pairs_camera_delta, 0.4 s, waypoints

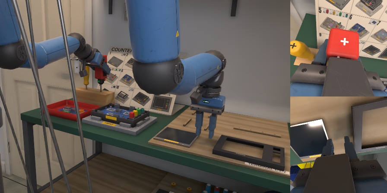R 191 114 830, -4 97 25, 89 15 -43, 30. L -193 -121 1194, 34 39 85, 89 15 -43, 46. Base. Camera 357, 4 -97 -25

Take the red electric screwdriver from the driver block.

R: position x=+0 y=+0 z=-1 rotation rx=+0.2 ry=+0.2 rz=-0.1 | L: position x=+5 y=-68 z=-22 rotation rx=+0.5 ry=-0.7 rz=-0.1 grip=-10 | base forward=+0 left=+0 turn_left=+0.0
